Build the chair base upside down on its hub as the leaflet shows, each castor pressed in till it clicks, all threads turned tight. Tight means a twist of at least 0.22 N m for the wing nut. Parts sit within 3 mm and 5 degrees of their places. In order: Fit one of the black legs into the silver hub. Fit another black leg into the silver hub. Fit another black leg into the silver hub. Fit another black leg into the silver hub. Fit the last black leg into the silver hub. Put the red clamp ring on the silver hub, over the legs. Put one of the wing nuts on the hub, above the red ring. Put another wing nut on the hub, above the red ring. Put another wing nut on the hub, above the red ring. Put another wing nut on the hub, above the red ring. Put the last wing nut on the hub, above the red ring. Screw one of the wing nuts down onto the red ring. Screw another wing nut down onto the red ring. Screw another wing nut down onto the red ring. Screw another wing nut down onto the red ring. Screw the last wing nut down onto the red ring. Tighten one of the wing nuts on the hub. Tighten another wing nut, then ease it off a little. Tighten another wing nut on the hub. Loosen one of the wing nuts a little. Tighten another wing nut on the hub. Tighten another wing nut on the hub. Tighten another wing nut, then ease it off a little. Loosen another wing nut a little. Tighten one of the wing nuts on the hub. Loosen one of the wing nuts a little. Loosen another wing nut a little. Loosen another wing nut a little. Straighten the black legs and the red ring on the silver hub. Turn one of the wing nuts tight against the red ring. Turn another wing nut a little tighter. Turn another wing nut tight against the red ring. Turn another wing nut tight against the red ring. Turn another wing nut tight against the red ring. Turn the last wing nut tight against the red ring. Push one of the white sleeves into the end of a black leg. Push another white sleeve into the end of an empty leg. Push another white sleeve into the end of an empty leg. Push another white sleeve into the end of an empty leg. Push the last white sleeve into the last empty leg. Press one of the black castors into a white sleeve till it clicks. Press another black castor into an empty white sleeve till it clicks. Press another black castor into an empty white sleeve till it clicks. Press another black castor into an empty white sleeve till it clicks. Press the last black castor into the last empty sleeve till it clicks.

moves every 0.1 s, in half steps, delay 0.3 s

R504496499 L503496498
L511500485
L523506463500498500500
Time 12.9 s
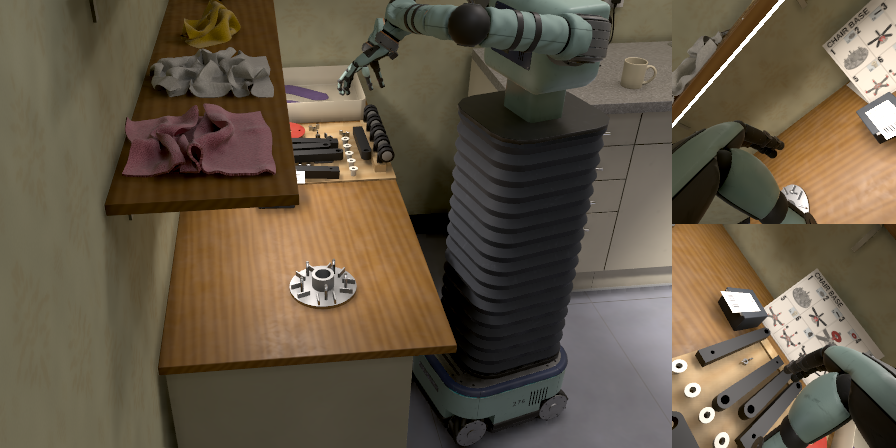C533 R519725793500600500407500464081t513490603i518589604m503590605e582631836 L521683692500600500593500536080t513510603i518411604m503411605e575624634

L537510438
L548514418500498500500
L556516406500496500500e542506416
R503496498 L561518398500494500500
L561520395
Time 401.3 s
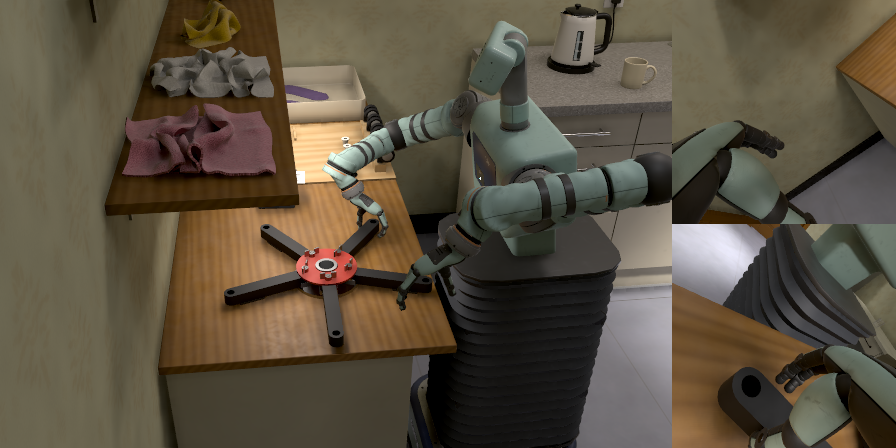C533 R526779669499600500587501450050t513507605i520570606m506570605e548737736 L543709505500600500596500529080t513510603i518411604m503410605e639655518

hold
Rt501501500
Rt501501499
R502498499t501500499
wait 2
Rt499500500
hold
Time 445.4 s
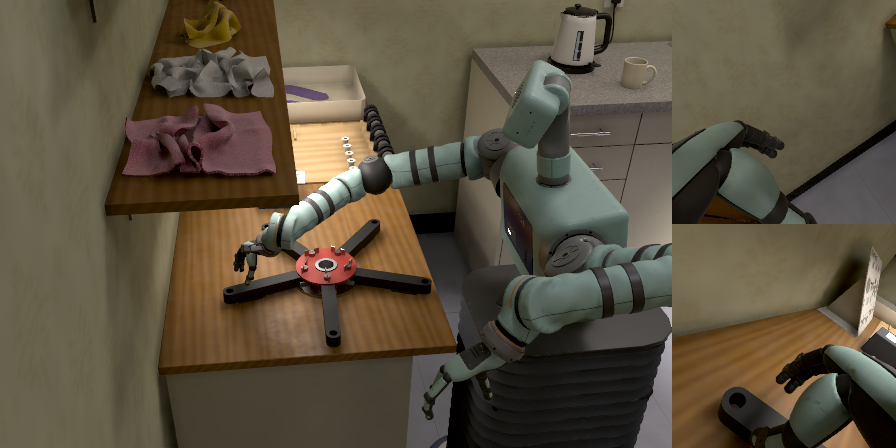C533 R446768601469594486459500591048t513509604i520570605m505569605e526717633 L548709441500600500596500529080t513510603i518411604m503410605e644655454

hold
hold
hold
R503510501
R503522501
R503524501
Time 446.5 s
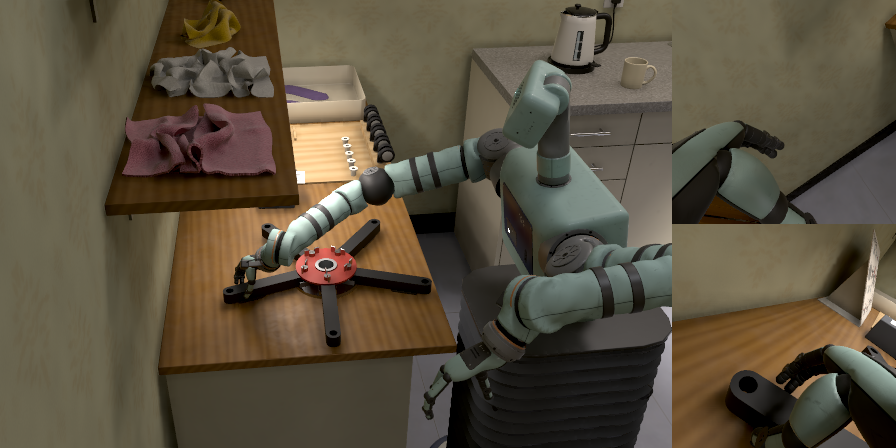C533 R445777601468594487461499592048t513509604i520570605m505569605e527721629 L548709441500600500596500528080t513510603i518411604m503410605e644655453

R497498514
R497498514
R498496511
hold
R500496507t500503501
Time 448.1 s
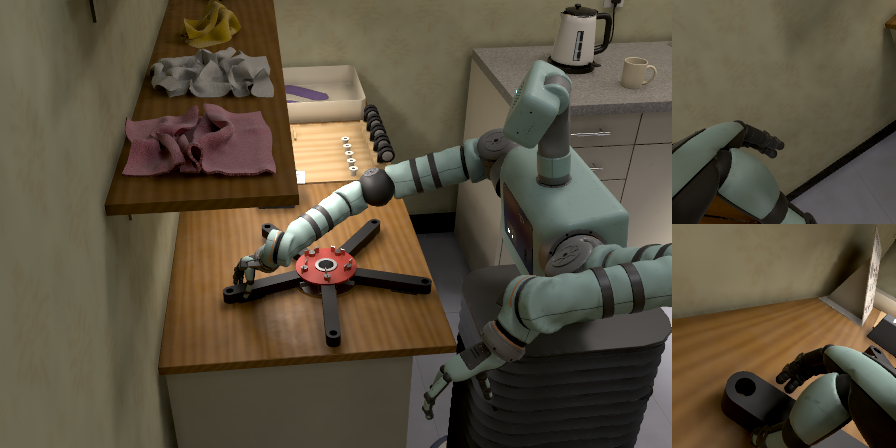C533 R444779603468594487461500592047t513510605i520570605m505569605e527722629 L548709441500600500596500528080t513510603i518411604m503410605e644655453

R500496507
R499496513t500501500
R499496513
R498496511
R500498510
Rt500506500
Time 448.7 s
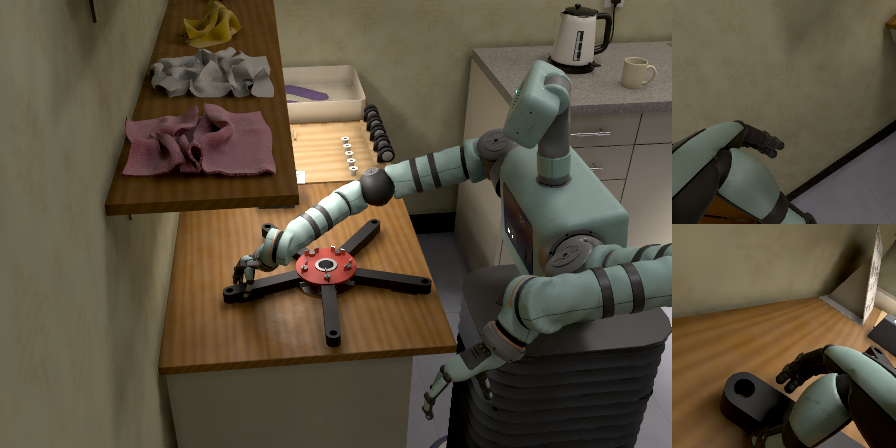C533 R444779604469594486461500592049t513508604i520570605m505569605e527721629 L548709441500600500596500528080t513510603i518411604m503410605e644655454

Rt500507500
Rt499508500
R504496499t499509500
R507496495
R505498497t499508500
hold
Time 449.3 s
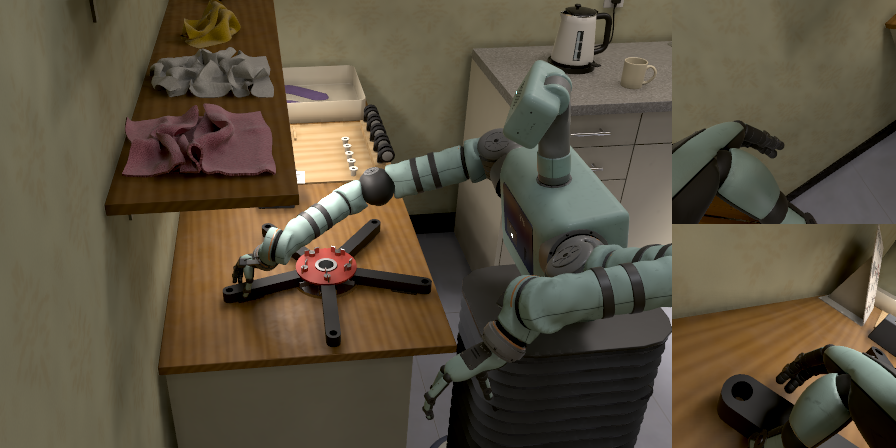C533 R443779604469594486461500592051t513506604i520570605m505569605e527721630 L548709441500600500596500529080t513510603i518411604m503410605e644655453

hold
hold
R502482503
R502466503e495480506
R502452503t500503499
R507442500500498500500
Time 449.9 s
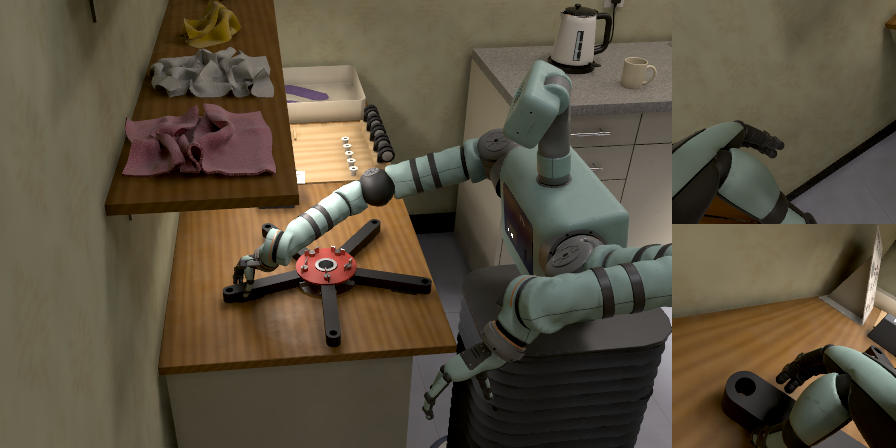C533 R444779603469594486461500592047t513510605i520570605m505569605e527722629 L548709441500600500596500528080t513510603i518411604m503410605e644655454

R524444489502488496500t501498500
R540450477503476493500t501496500
R560466464506460491500
R580482450508448487500t500497500
R593492441511440485500e506492537
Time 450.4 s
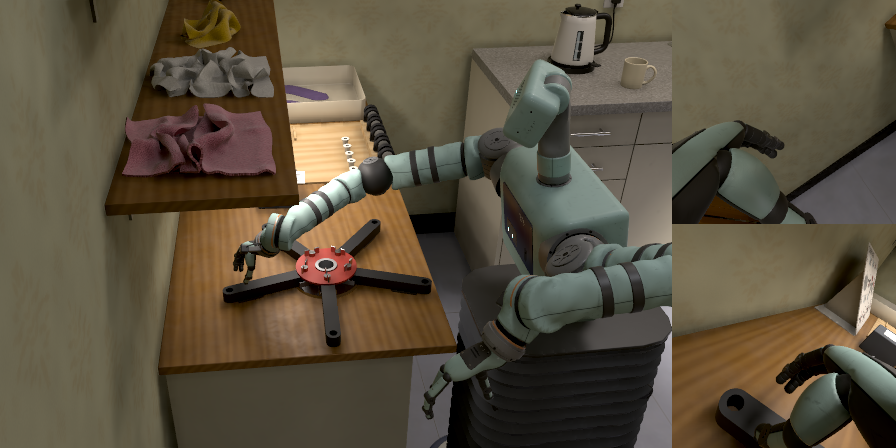C533 R446767602470594486457500590044t512513604i520570605m505569605e526716635 L548709441500600500596500528080t513510603i518411604m503410605e644655453

R597496436513436487500
R600498434514434488500
R602498433516434489500
R601498435518436490500
R598502438517438493500
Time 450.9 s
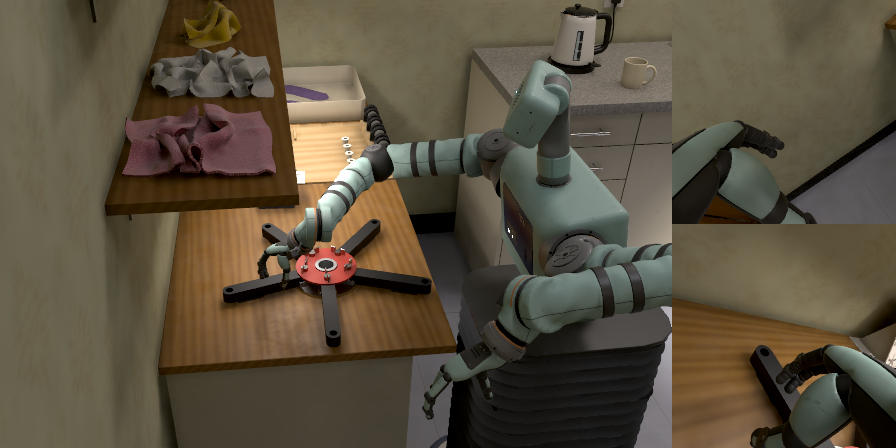C533 R468762588487598485420499559048t513509604i520570605m505569605e528714647 L548709441500600500596500528080t513510603i518411604m503410605e644655454

R585514447514448495500
R565528458509458496500
R542538473506472498500
R522540490503488498500
R509522499
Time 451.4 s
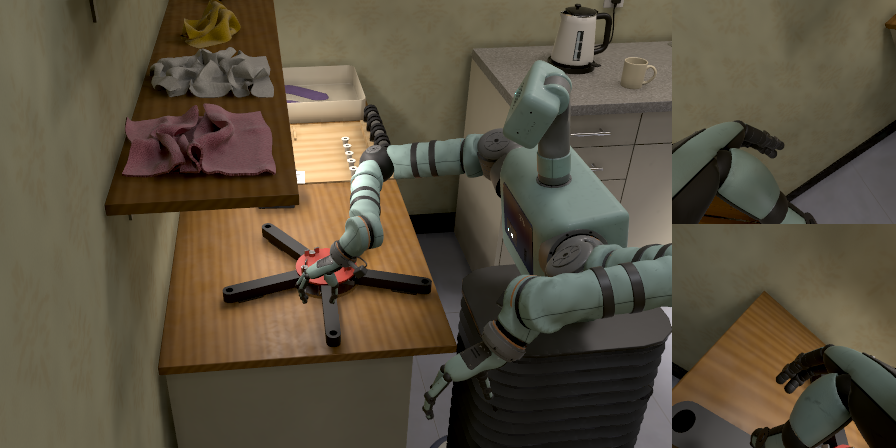C533 R494764571499600497400499506048t513509604i520570605m505569605e528715645 L548709441500600500596500528080t513510603i518411604m503410605e644655453

R503504501500498500500
R503498501
hold
R503500501
R503508501
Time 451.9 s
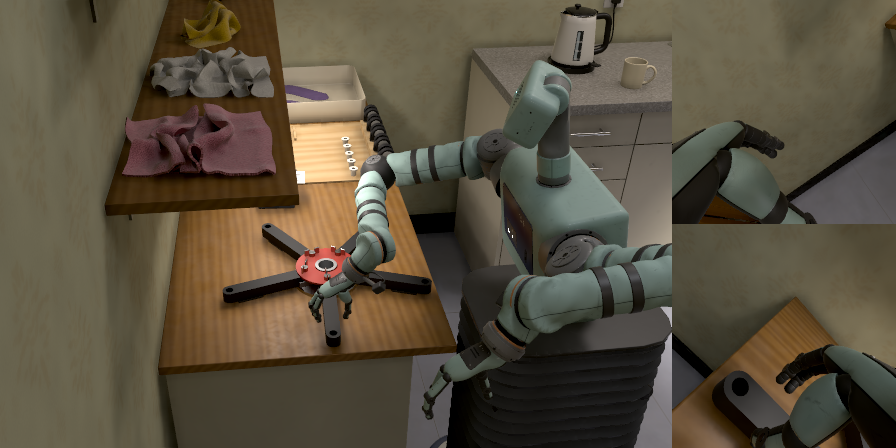C533 R500772567500600501400500493048t513509604i520570605m505569605e529720644 L548709441500600500596500528080t513510603i518411604m503410605e644655453

R503518501497500499500
R503522501
R502520503e503506498
R501514502
R501508502
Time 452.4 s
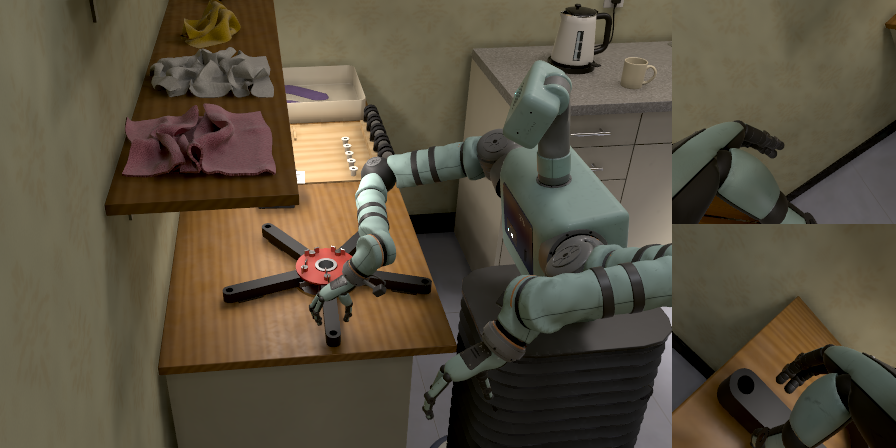C533 R500774567500600500400500492048t513509604i520570605m505569605e530722643 L548709441500600500596500528080t513510603i518411604m503410605e644655453

R497504502
R488500501
R488498501
R491498501
R494496502
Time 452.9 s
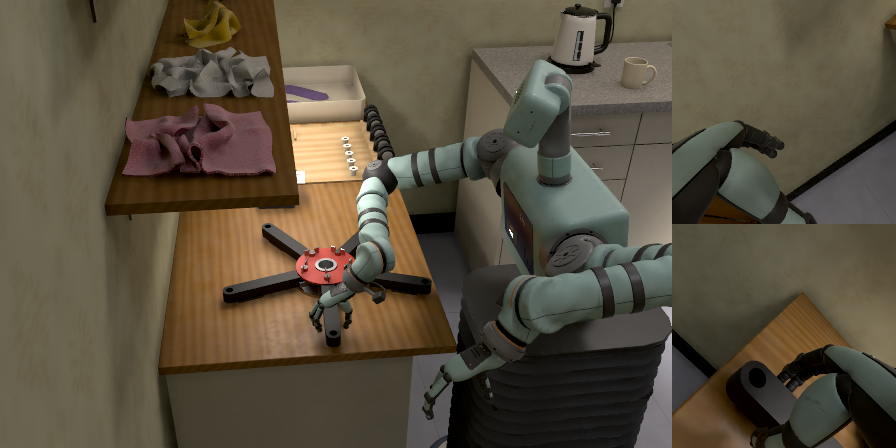C533 R500778567500600500400500492048t513509604i520570605m505569605e530723643 L548709441500600500596500528080t513510603i518411604m503410605e644655453

R496496501
hold
R498498501t500503500
hold
hold
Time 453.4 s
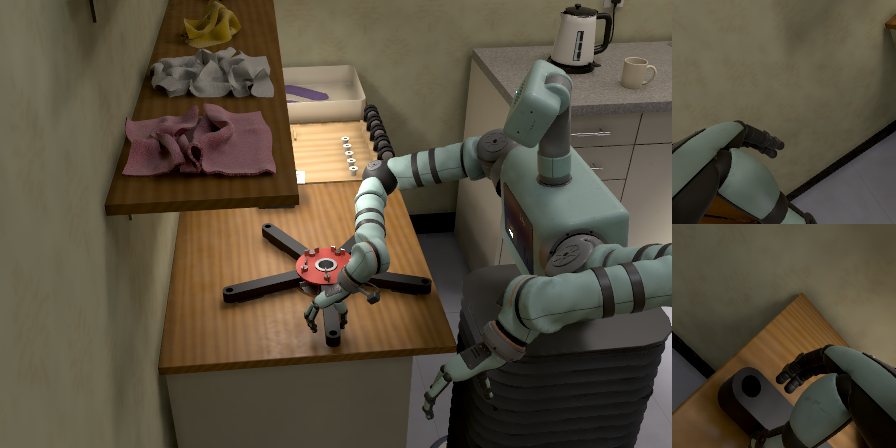C533 R497779567500600500400500492050t512507604i520570605m505569605e530723643 L548709441500600500596500528080t513510603i518411604m503410605e644655453

R507496503t501505501
R509496503
R507498503t501505500
hold
hold
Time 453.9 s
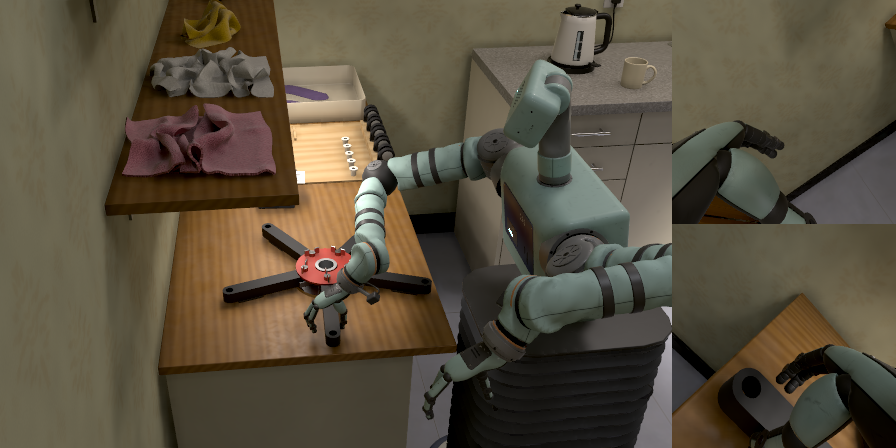C533 R497779566500600500400500492051t512506604i520570605m505569605e530723643 L548709441500600500596500528080t513510603i518411604m503410605e644655453

hold
R504496502500502500500t500501500
hold
R499498503501502502500
R494498502t500499500
R494496502t500499500
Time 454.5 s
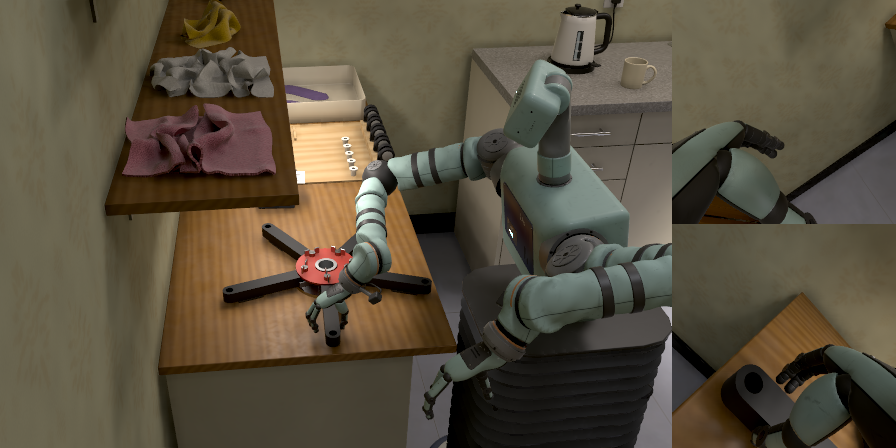C533 R498779567500600500400500493047t513510604i520570605m505569605e530723643 L548709441500600500596500528080t513510603i518411604m503410605e644655453

R496496501
R497498502t500501500
hold
Rt500503500
Rt499504500
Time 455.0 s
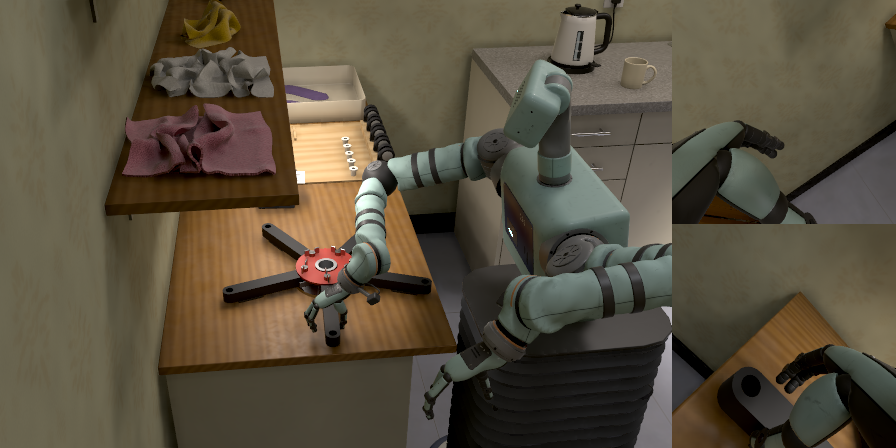C533 R497779567500600501400500493050t513507604i520570605m505569605e530723642 L548709441500600500596500528080t513510603i518411604m503410605e644655453

R506498501
R509498503t499505500
hold
R504496502t500503500
hold
hold
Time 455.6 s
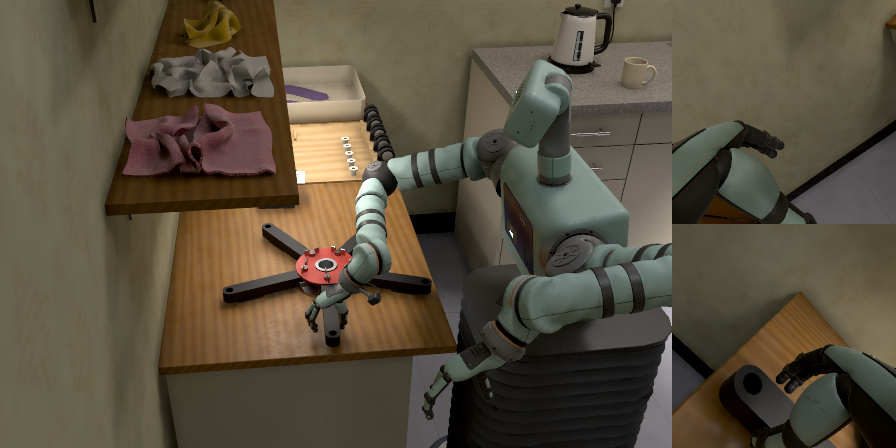C533 R498779567500600500400500493048t512509604i520570605m505569605e530723642 L548709441500600500596500528080t513510603i518411604m503410605e644655453

R501482502t500501500
R501466502i500497500m500497500
R502450503500498500500t501500500i500492500m500492500
R500442507500494500500t500499500i500488500m500488500
R496446519499480498500t500503500i500499500m501500500
R493456532499464498500t500509500i499500500m500500499
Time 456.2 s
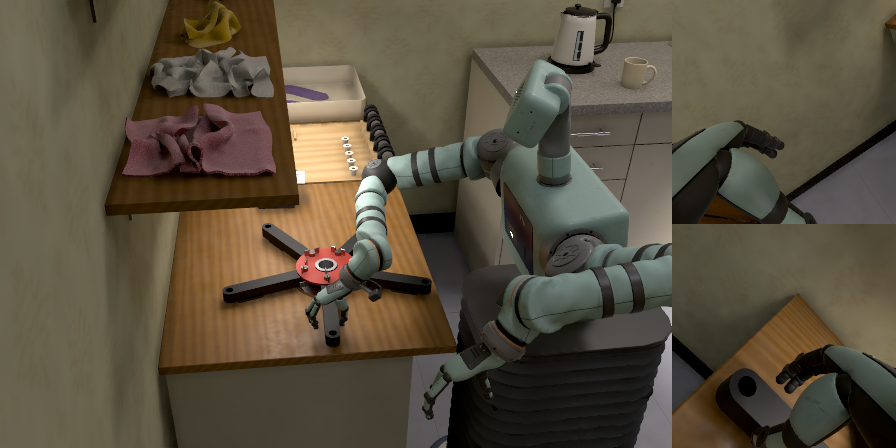C533 R498776567500600500400500493047t512510605i520570605m505569605e530722643 L548709441500600500596500528080t513510603i518411604m503410605e644655453

R488470547500448500500t500505500i500496500m500496500
R485484556500436500500t500505500i500496500m500496500
R484494562499430498500t500505500i500495500m500496501
R484498562499428498500i500497500m500497500
R484498562499428498500t500505500
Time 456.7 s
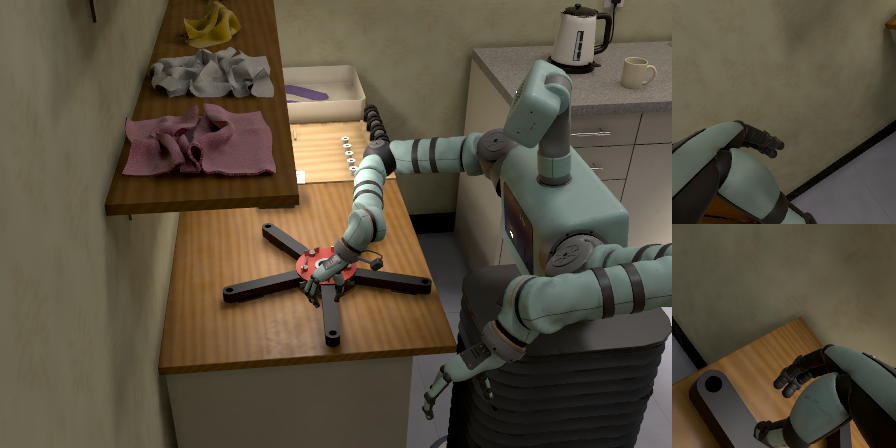C533 R496763573500600501406500467033t513516605i520561605m505561605e532714655 L548709441500600500596500528080t513510603i518411604m503410605e644655453

R483498563497428499500t500504499i500498500m500497499
R480498562498428501500t500502500i501500500m500499500
R480498562500428500500i500501500
R483498560499428498500i500501500
R483498560499428498500m500501500
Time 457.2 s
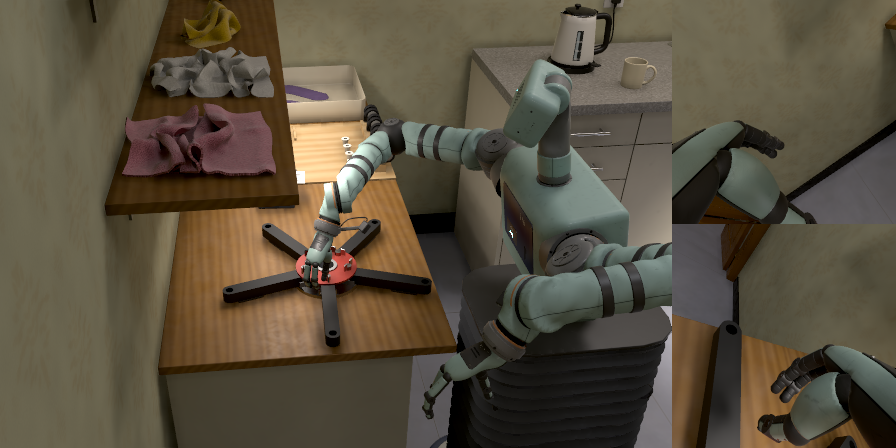C533 R492763590500600500448500414022t513522604i520556605m505556605e541707672 L548709441500600500596500528080t513510603i518411604m503410605e644655453

R484500562499428498500
R486500558502430499500
R487504552502436499500
R489510544502446499500
R493516532503462501500
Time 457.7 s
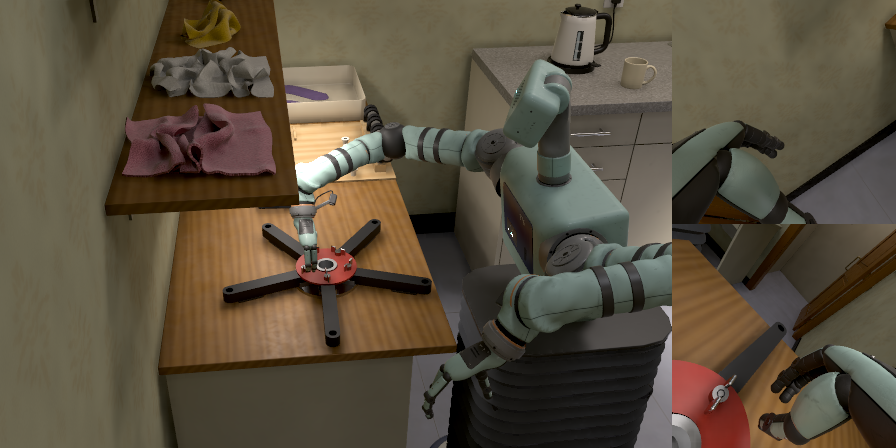C533 R486762607500600499515499401021t513523605i520557605m505556605e540711670 L548709441500600500596500528080t513510603i518411604m503410605e644655453

R498518521503476501500
R502512511
R502502503
hold
hold
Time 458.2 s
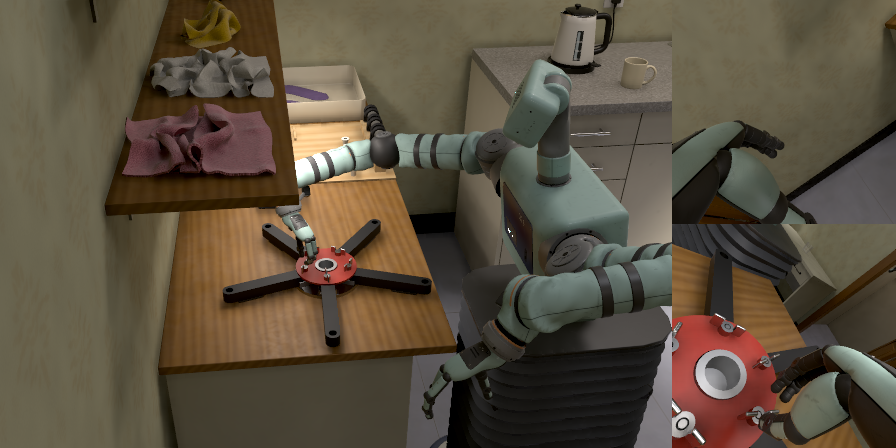C533 R483766617500600499556499417022t513523605i520557605m506557605e535713661 L548709441500600500596500528080t513510603i518411604m503410605e644655453

R503506501502498499500
R501512502
R502514503503500501500
R504514502
R503512501
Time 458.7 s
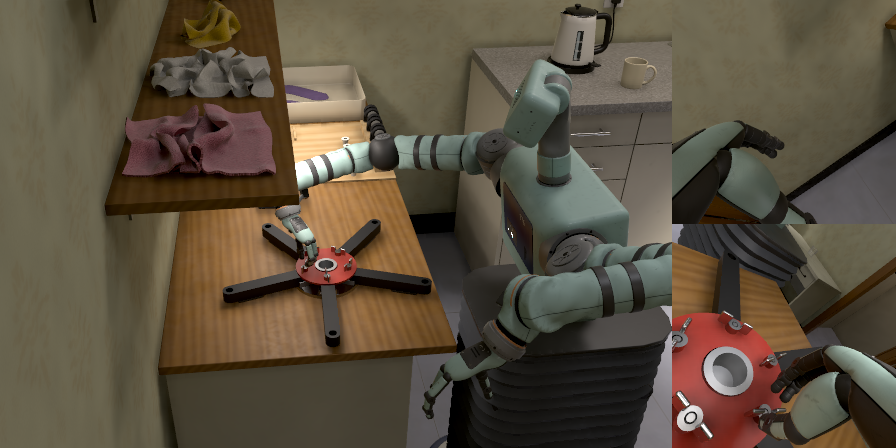C533 R483768618501600500557500418022t513523605i520557605m506557605e534713660 L548709441500600500596500529080t513510603i518411604m503410605e644655453

R503506501500504500500
R503502501500524500500
R503498501499546503500
R503498501499564503500e533494555
R503496501498574501500
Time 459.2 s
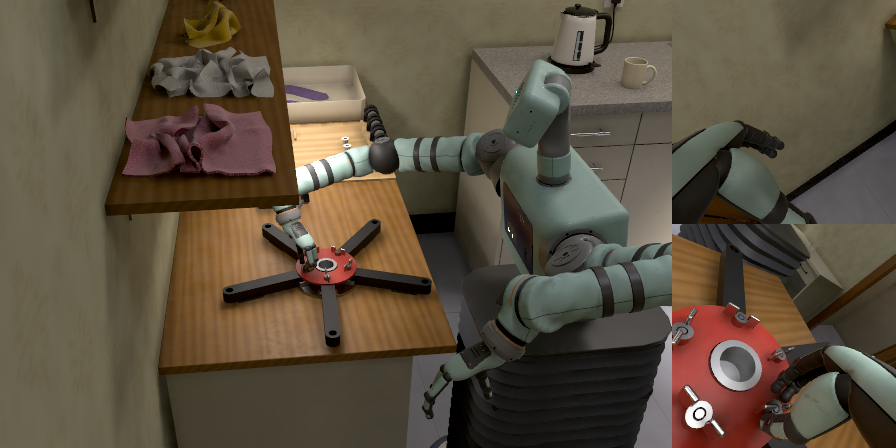C533 R483771618501600501554501416022t513523605i520557605m506557605e534715659 L548709441500600500596500528080t513510603i518411604m503410605e644655453

R502496499498578501500
R502498499498578501500m499497500
R502498499498580501500t504501500
R501498497498580501500t505502500m498496499
R501498497498572501500t507502500m498495499
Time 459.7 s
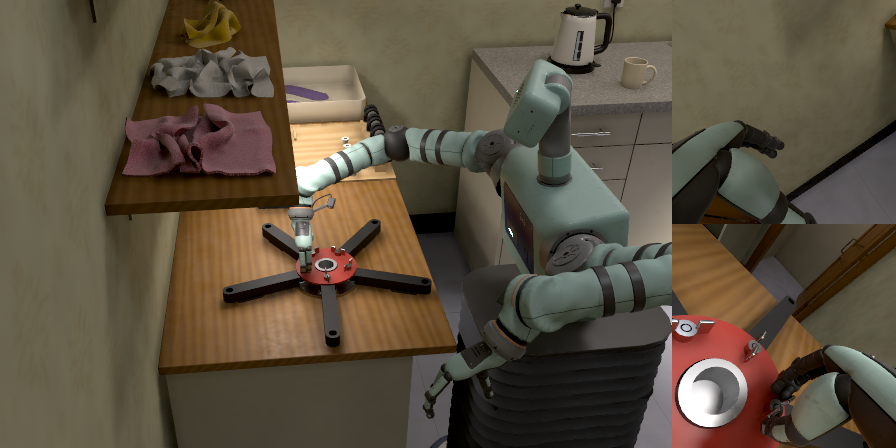C533 R483771617500600502492502400024t509521605i520557605m507559606e544714673 L549709441500600500596500528080t513510603i518411604m503410605e644655453

R502496499498564501500t509503500
R500496500498554501500t511504499m498495498
R500496500498544501500t512505500m498494498
R500496500500526500500t513506499
R501496502500510500500t515506500m497493498
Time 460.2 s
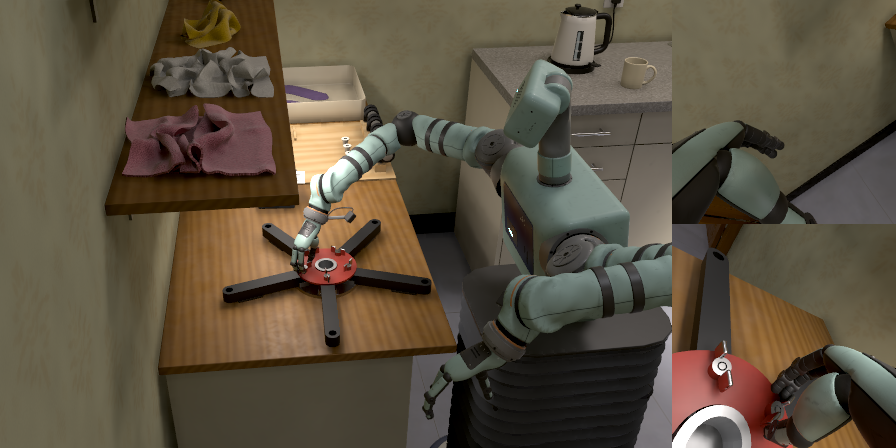C533 R483771616500600501432501427025t505520604i520557605m507559606e550707681 L548709441500600500596500529080t513510603i518411604m503410605e644655453

Rt516507499
Rt517508499m496492497
R501496502501498502500t518509499
R501498504502474499500t519509499
R500498507502450499500t521506498i500503500m497495496
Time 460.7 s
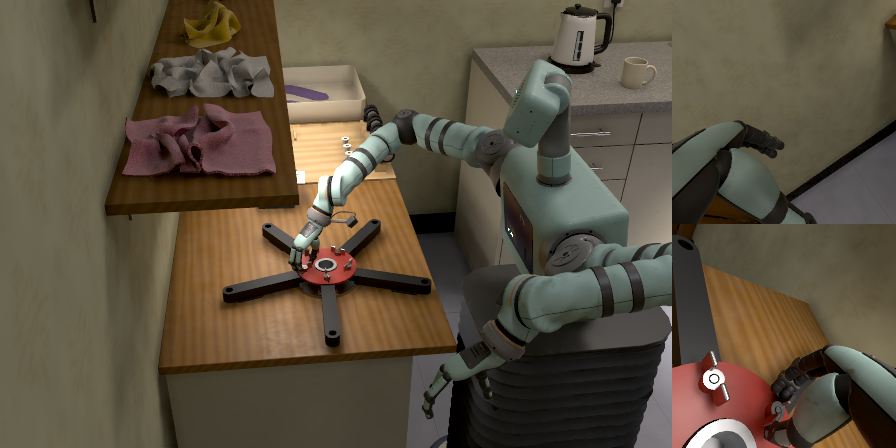C533 R483771616500600500422500437025t505520604i520557605m507559606e550706681 L548709441500600500596500528080t513510603i518411604m503410605e644655453

R499496506500442500500t521501498i500508500m497500497
R499496506500446500500t518499498i500507500m497501497
R499496503500454500500t514498499m498502499
R501494502500464500500t508499499m498502500
R501494502500476500500t494496501m501502501
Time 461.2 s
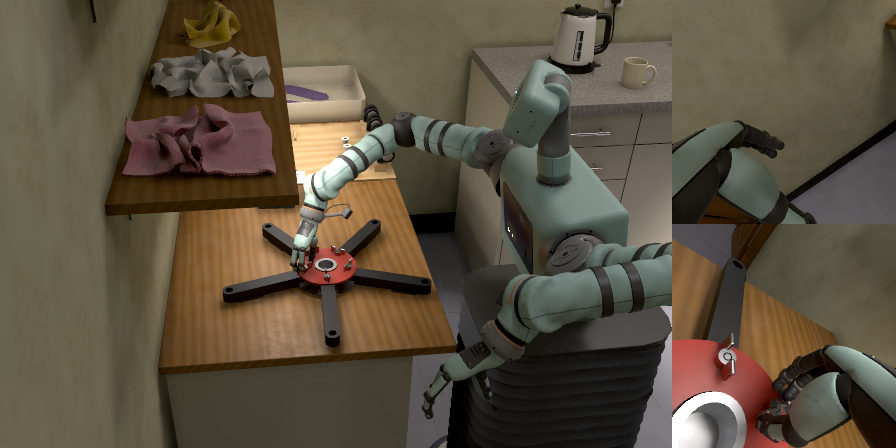C533 R483772617500600501452501412028t518520604i520562605m504559604e549707680 L548709441500600500596500528080t513510603i518411604m503410605e644655453

R500492500500488500500t489496502m502503502
R500494500500496500500t488497501m503503501
Rt490499500m502502501
hold
Rt497500500
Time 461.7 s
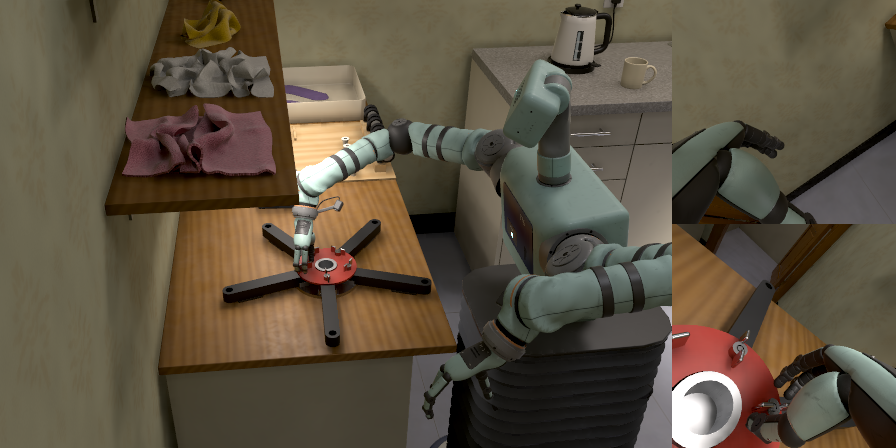C533 R483771617500600501476501403036t520515604i520564605m503563605e546711677 L548709441500600500596500528080t513510603i518411604m503410605e644655453

R503494501t499503500i500497500m500497500
R503482501t500505500i500495500m500495500
R503468501i500495500m500495500
R505462507t500504500i500495500m500495500
R507464517t500503500
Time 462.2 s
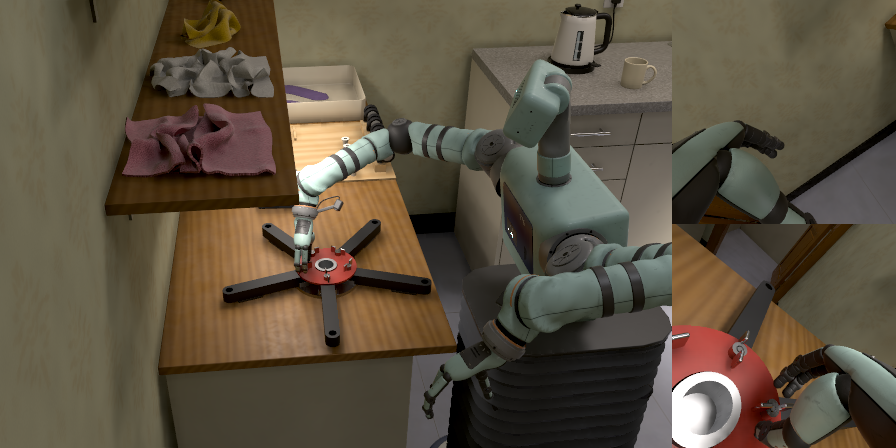C533 R483770617500600501476501403034t513516604i520563605m505563605e546711677 L548709441500600500596500528080t513510603i518411604m503410605e644655453

R511476534t499500500i500499500m500499500
R517490549t500505499i500497499m500497499e523482523
R520496557500502500500t500499500i500499500m500499500
R518500555t500504499i500498499m500498499
R513512540t500500501i500501500m500501500
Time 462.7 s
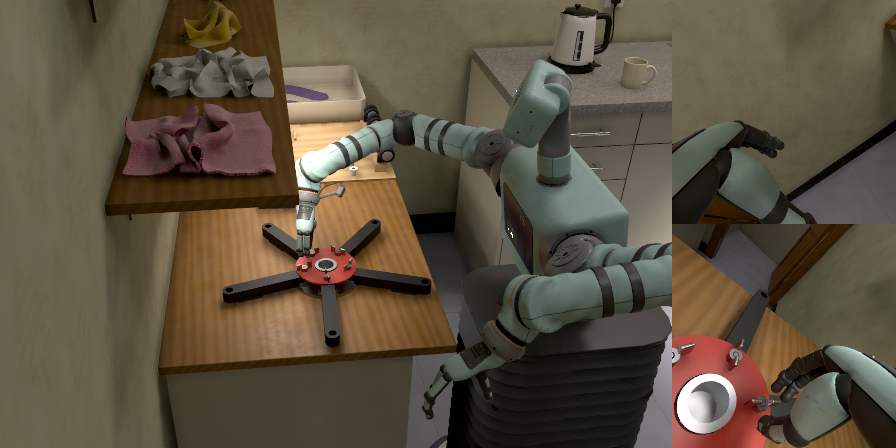C533 R484762623500600501476501403024t513521604i520557605m505557605e549706680 L548709441500600500596500528080t513510603i518411604m503410605e644655453

R506522523t500502500i500499500m500499500
R502516511t500506499i500498500m500497499
Rt500499500i500501500m500501500
R503498501
Rt500497501i500502501
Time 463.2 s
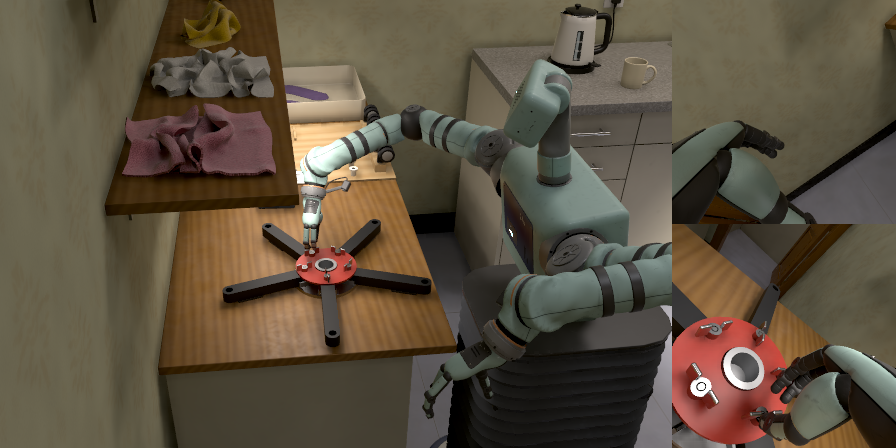C533 R487765633500600500475500403020t513523604i520556605m505556605e555705685 L548709441500600500596500528080t513510603i518411604m503410605e644655453

hold
R502504499
R502512499499500503500
R503516501
R503514501
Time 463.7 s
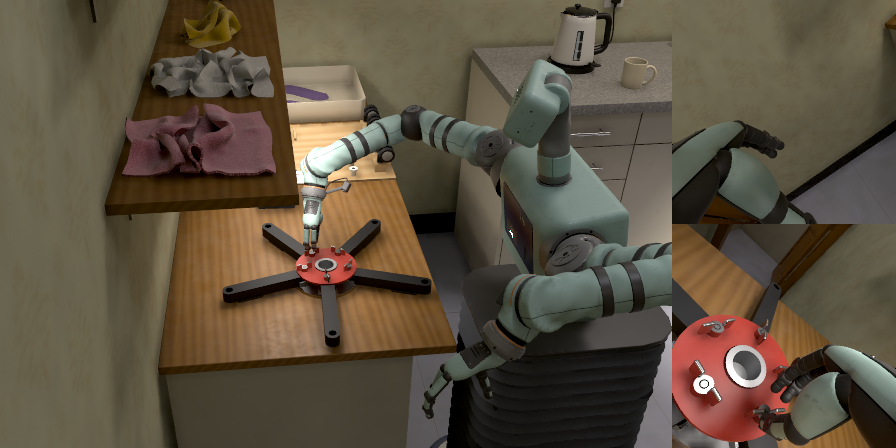C533 R488766634500600501475501403022t513523605i520557606m505556605e555705686 L548709441500600500596500528080t513510603i518411604m503410605e644655453

R502510499
R502508499500504500500
R503502501500524500500
R503498501500546500500
R502496499500564500500
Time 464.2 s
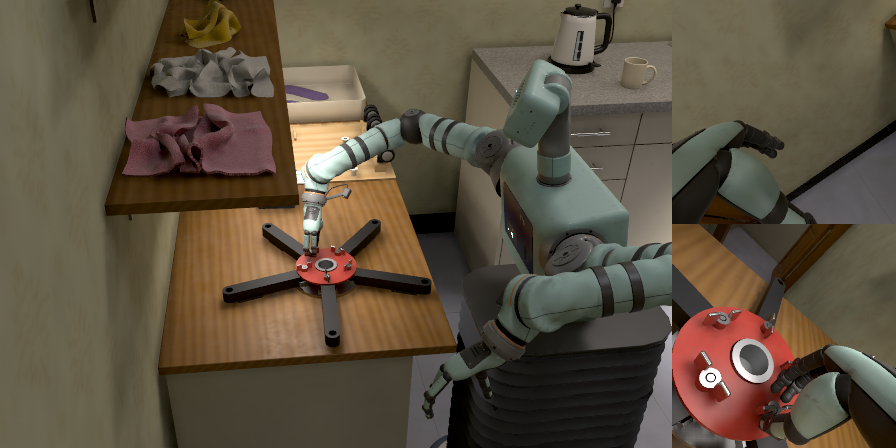C533 R487771633499600500474500403021t513523605i520557606m505557605e555707685 L548709441500600500596500528080t513510603i518411604m503410605e644655453

R500498500500574500500
R501498497498578501500m500499501
R502498496498578501500
R501498497498572501500m500497500
R499496498499566503500t504501500
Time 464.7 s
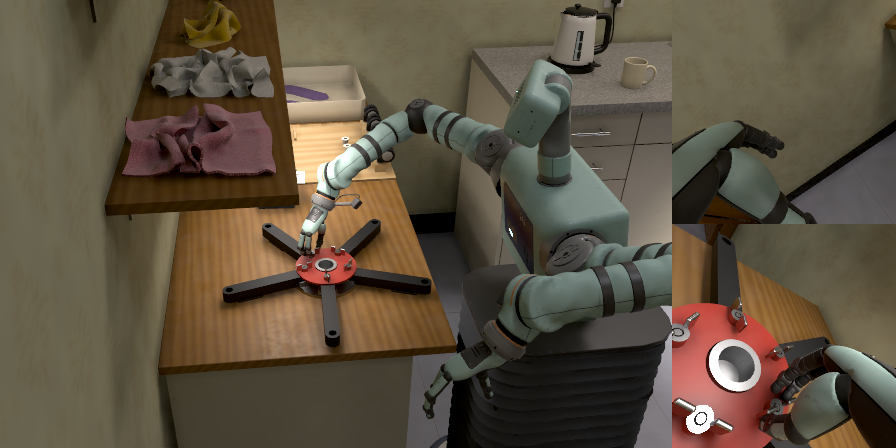C533 R487771633500600501428501430023t512522605i520557606m505558605e559702688 L549709441500600500596500529080t513510603i518411604m503410605e644655453

R499496498501556502500t506502500
R499496498501544502500t508502500m499496499
R500496500500526500500t510503500m499495499
Rt511504499m498495498
Rt512505499
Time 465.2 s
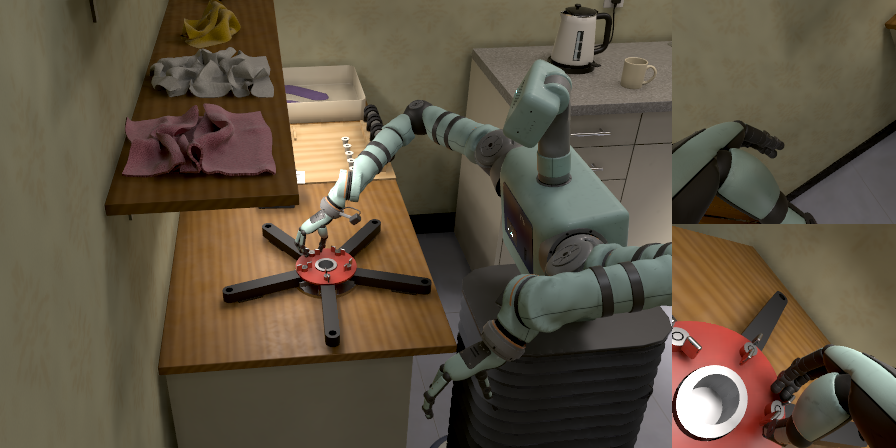C533 R487771632499600500401499483025t506520604i520557606m507558606e559702688 L548709441500600500596500528080t513510603i518411604m503410605e644655453

Rt513505499m498495498
Rt514506499m498494498
R501496502500510500500t515506499
R500496500500518500500t516507499
R502496499500520500500t516507499m498493498
